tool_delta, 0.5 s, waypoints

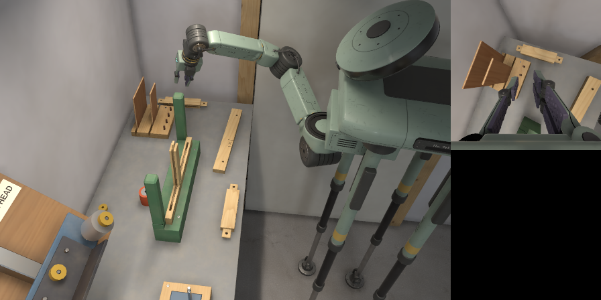R -152 834 1207, -29 88 37, 95 20 26, 28. Base. Camera 1059, 1 71 71, 100 -1 0

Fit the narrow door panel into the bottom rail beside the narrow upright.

R519394544468499533500 B500500500
